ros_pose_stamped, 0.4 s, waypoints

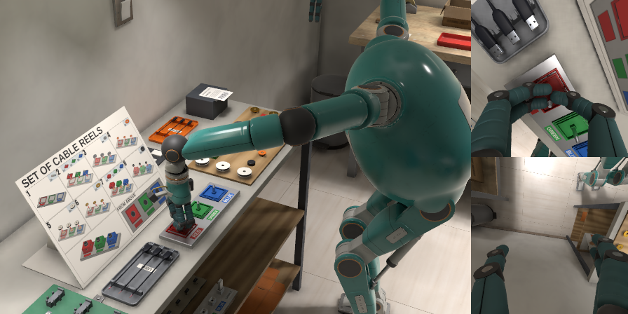R 334 -508 275, 0 0 -100, 0 100 0, 126, tips 0 -75 146, 12 74 147, -12 74 147. L 530 564 29, 1 0 -100, 68 -73 0, 0, tips 0 10 129, 12 -5 130, -12 -9 131. Base. Camera 58 1808 1058, 21 -82 -53, -97 -25 0
right_pose: {position: {x: 0.3343, y: -0.5083, z: 0.2748}, orientation: {x: 0.000, y: 1.000, z: 0.000, w: 0.000}}
right_gripper: {position: 0.1261}
right_thumb: {thumb_x: 0.0000, thumb_y: -0.0749, thumb_z: 0.1456}
right_index: {index_x: 0.0115, index_y: 0.0736, index_z: 0.1467}
right_middle: {middle_x: -0.0115, middle_y: 0.0736, middle_z: 0.1467}
left_pose: {position: {x: 0.5298, y: 0.5635, z: 0.0292}, orientation: {x: -0.930, y: -0.368, z: -0.005, w: 0.000}}
left_gripper: {position: 0.0000}
left_thumb: {thumb_x: 0.0000, thumb_y: 0.0100, thumb_z: 0.1293}
left_index: {index_x: 0.0115, index_y: -0.0050, index_z: 0.1297}
left_middle: {middle_x: -0.0115, middle_y: -0.0088, middle_z: 0.1308}
base: {forward: 0.0000, left: 0.0000, turn_left: 0.000}

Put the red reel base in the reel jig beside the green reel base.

right_pose: {position: {x: 0.3344, y: -0.5084, z: 0.2748}, orientation: {x: 0.000, y: 1.000, z: 0.000, w: 0.000}}
left_pose: {position: {x: 0.5299, y: 0.5637, z: 0.0240}, orientation: {x: -0.930, y: -0.368, z: -0.006, w: 0.000}}
left_gripper: {position: 0.0022}
left_thumb: {thumb_x: 0.0000, thumb_y: 0.0120, thumb_z: 0.1293}
left_index: {index_x: 0.0115, index_y: -0.0070, index_z: 0.1297}
left_middle: {middle_x: -0.0115, middle_y: -0.0103, middle_z: 0.1307}
base: {forward: -0.0001, left: 0.0001, turn_left: 0.000}
